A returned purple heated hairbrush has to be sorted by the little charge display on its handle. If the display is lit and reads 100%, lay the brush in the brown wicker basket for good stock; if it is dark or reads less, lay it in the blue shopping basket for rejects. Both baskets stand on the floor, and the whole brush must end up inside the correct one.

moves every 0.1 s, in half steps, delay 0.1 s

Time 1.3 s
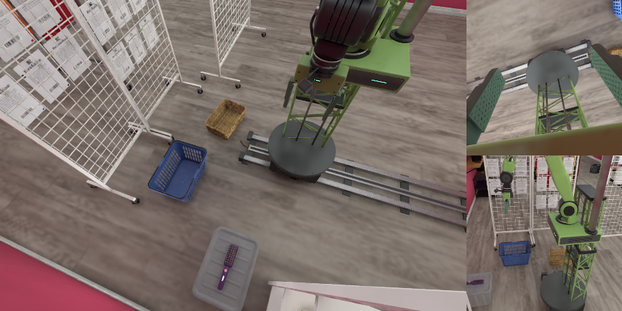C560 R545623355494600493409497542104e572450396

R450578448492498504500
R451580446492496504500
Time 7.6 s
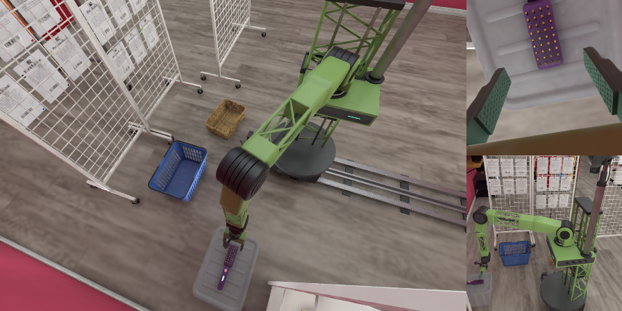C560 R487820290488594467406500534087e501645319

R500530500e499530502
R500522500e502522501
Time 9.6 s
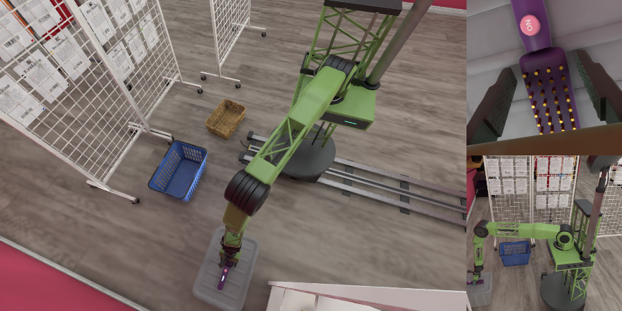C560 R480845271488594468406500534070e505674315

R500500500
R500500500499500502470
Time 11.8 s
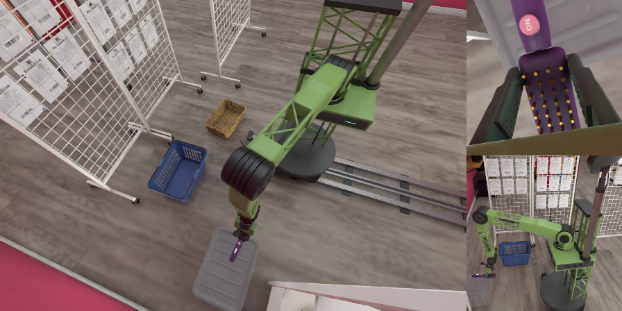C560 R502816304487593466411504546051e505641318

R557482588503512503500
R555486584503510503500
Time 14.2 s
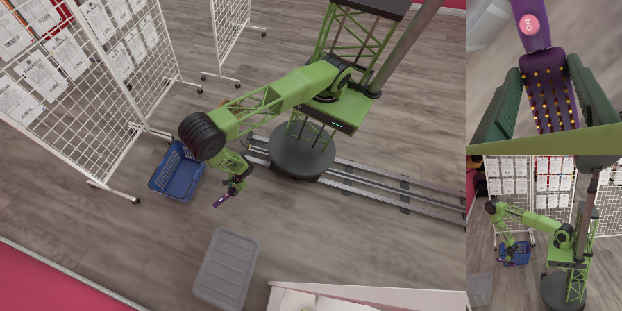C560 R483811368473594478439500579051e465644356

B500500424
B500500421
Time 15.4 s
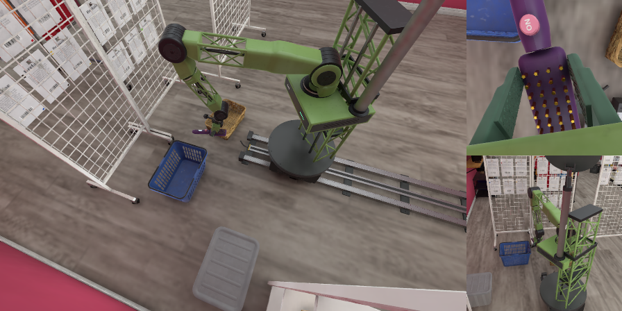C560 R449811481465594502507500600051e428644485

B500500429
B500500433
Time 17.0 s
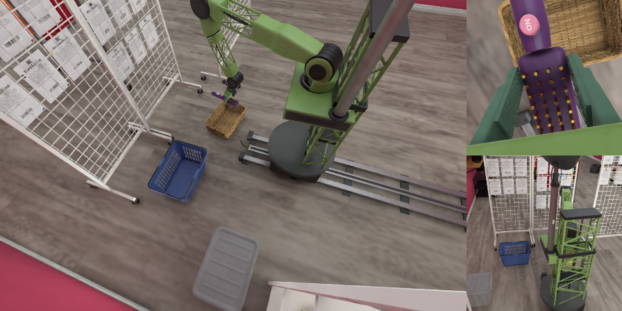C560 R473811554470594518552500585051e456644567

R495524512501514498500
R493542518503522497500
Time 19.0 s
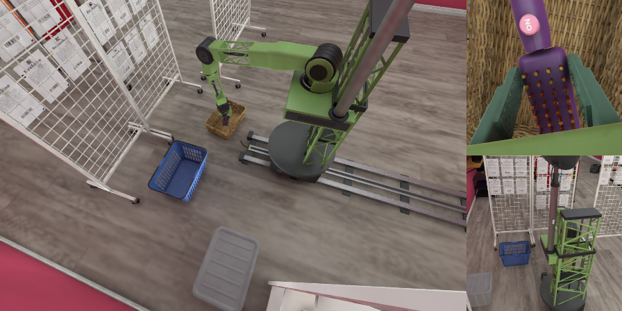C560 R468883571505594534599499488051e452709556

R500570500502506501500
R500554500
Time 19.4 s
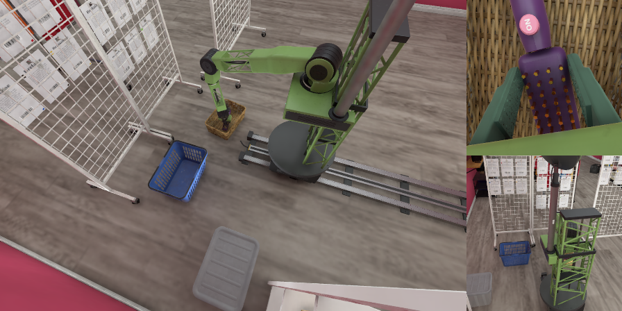C560 R468900571507594534598500482051e456725554

R501522498
R500512500
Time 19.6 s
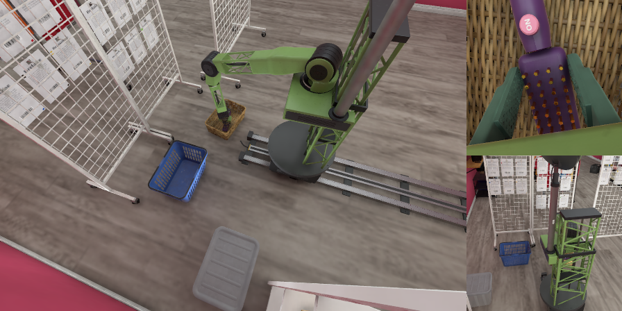C560 R468903571506594534598500482051e457729553

hold
hold
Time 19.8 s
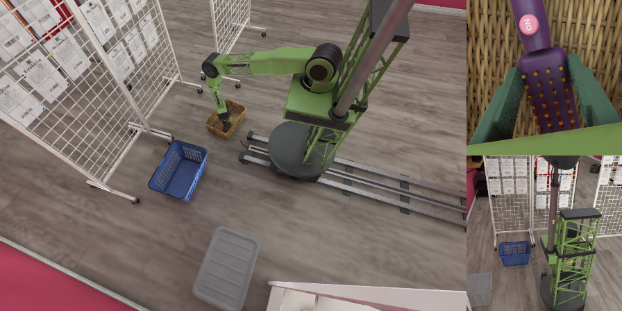C560 R468905571506594534598500482052e458730553

hold
R500500500500500500516
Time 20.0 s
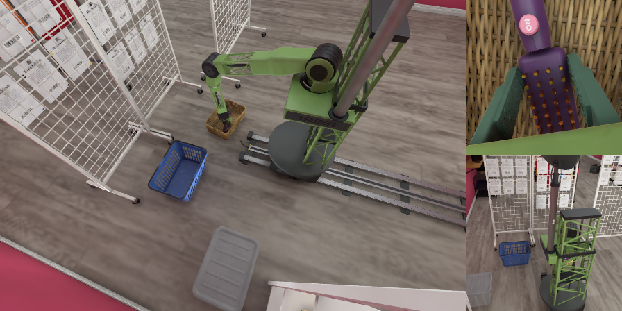C560 R468905571506594534598500482051e458730553

hold
hold
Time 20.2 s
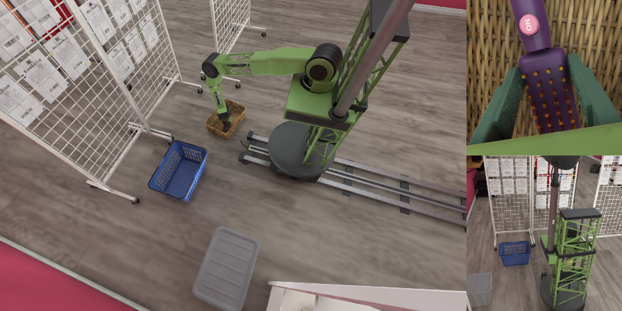C560 R468905571506594534598500482057e458730553

hold
hold
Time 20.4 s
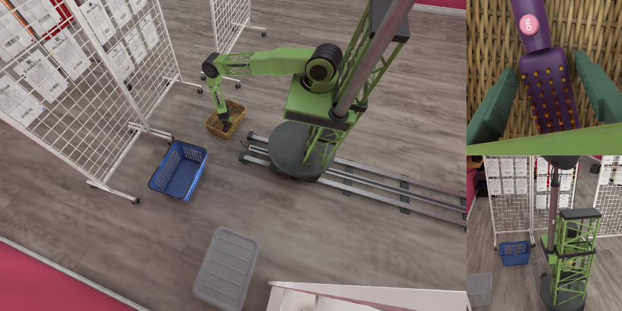C560 R468905571506594534598500482068e458730553

hold
R500492500
R500476500
R500454497500498497500
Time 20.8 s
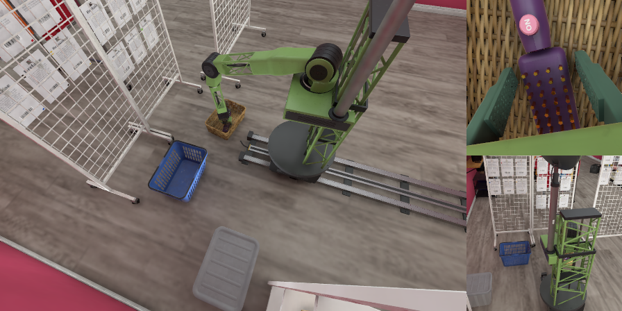C560 R468904571506594534598500482068e457730553

R499434494499498494500
R499420492499498494506
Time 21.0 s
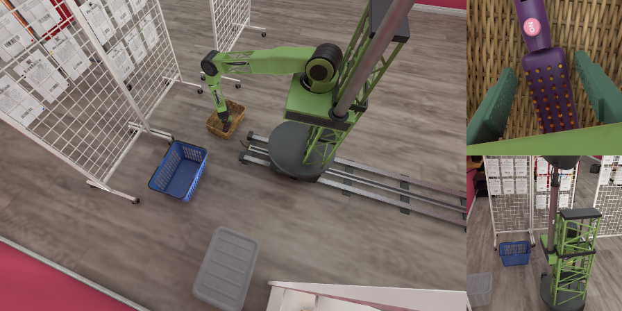C560 R468900571507594534598500482068e456725554

R497410487501498496500
R498404483502496494516
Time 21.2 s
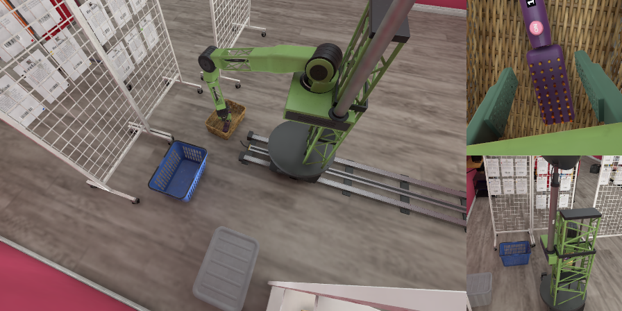C560 R468891570508594534599498483068e453717554

R498404480501496493500
R495404478499496494514
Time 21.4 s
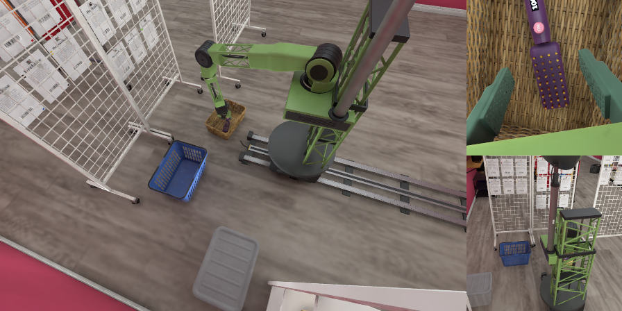C560 R468881568509593535599496485081e449707552

R495406475499496494500
R496410473501496496512
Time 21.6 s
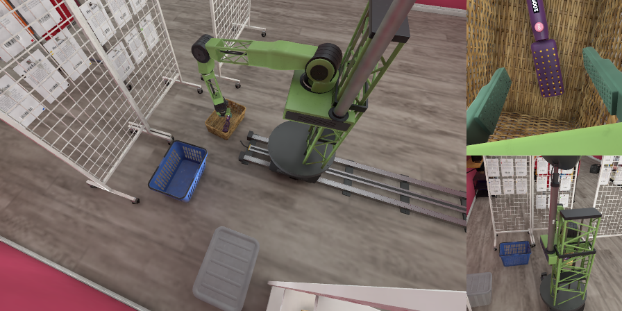C560 R467870566510593535599494486091e446697551

R496418476501496496500
R497432479501496496500
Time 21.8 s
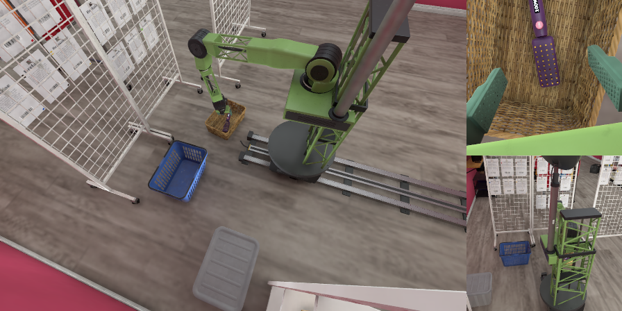C560 R467860563511593536599493488102e444687548

R497450485500496497500
R498470490
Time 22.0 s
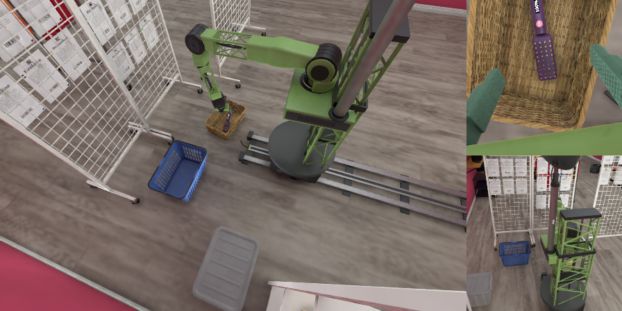C560 R467852560512592536599491490103e442680545

R499488494
hold
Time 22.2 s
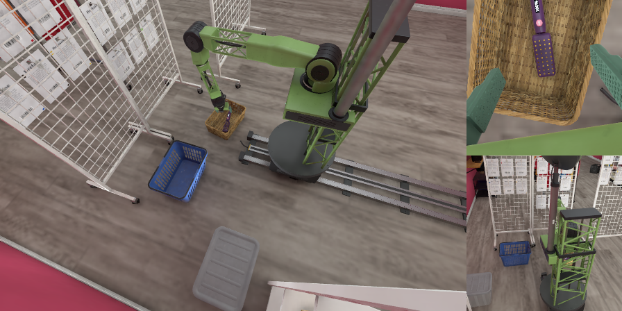C560 R466849559512592536599491491103e441676544

hold
hold
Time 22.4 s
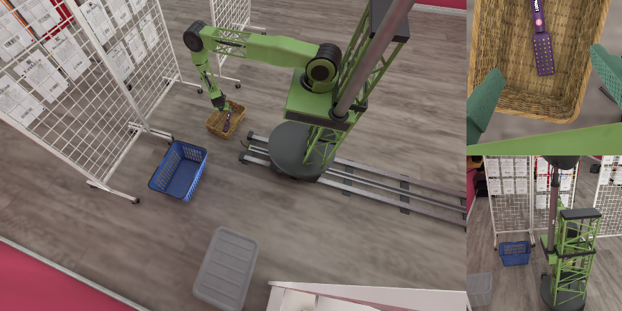C560 R466848559512592536599491491103e441676544

hold
hold
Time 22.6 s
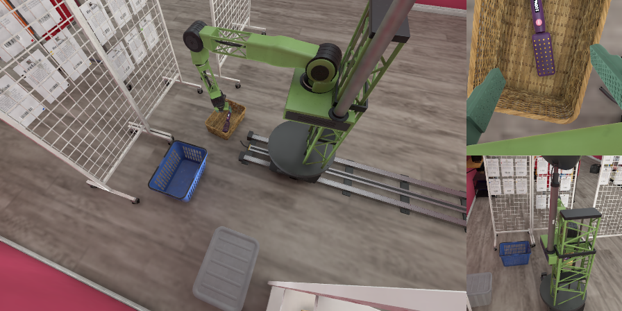C560 R466849559512592536599491491103e441676544

hold
hold
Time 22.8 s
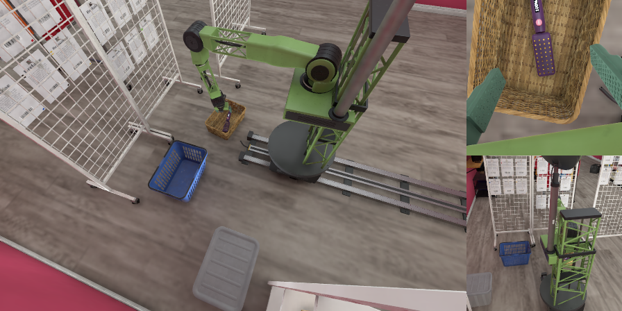C560 R466849559512592536599491491103e441676544

hold
hold
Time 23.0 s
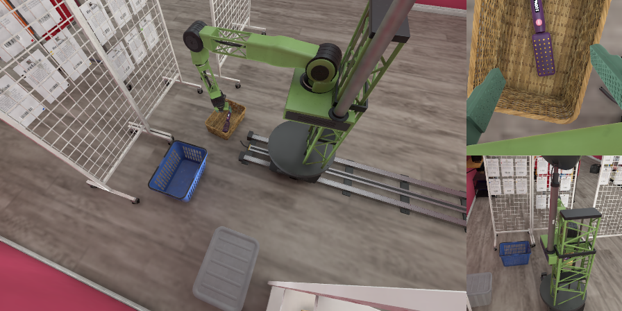C560 R466849559512592536599491491103e441676544

done
